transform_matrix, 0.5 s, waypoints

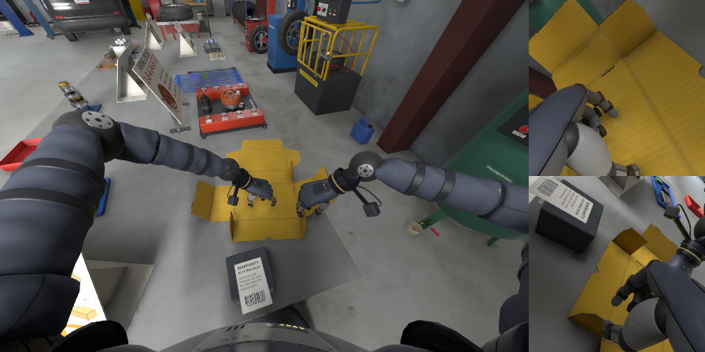R 396 -137 919, 0 0 -100, -5 100 0, 10, tips 15 29 124, 15 65 125, 6 43 74, -10 40 66, -21 39 59. L 495 7 817, 1 -1 -100, -5 100 -1, 45, tips 16 -5 124, 16 -86 125, 6 -44 73, -10 -41 64, -22 -39 58. Base. Head 0 49. Camera 123 0 1414, 66 0 -75, 0 -100 0
right matrix: -0.999 -0.048 0.000 0.396 -0.048 0.999 0.002 -0.137 -0.001 0.002 -1.000 0.919; gripper: 0.010; thumb: 0.015 0.029 0.124; index: 0.015 0.065 0.125; middle: 0.006 0.043 0.074; ring: -0.010 0.040 0.066; little: -0.021 0.039 0.059
left matrix: -0.999 -0.051 0.008 0.495 -0.051 0.999 -0.008 0.007 -0.007 -0.008 -1.000 0.817; gripper: 0.045; thumb: 0.016 -0.005 0.124; index: 0.016 -0.086 0.125; middle: 0.006 -0.044 0.073; ring: -0.010 -0.041 0.064; little: -0.022 -0.039 0.058
base: 0.000 0.000 0.000
head: 0.000 0.856

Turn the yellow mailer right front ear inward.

right matrix: -0.999 -0.049 -0.003 0.399 -0.049 0.999 0.004 -0.138 0.003 0.004 -1.000 0.891; gripper: 0.001; thumb: 0.016 0.037 0.122; index: 0.017 0.056 0.123; middle: 0.006 0.043 0.072; ring: -0.010 0.040 0.064; little: -0.021 0.039 0.058
left matrix: -0.999 -0.050 0.000 0.494 -0.050 0.999 -0.005 0.011 0.000 -0.005 -1.000 0.799; thumb: 0.015 -0.006 0.125; index: 0.015 -0.088 0.126; middle: 0.007 -0.044 0.072; little: -0.021 -0.039 0.058
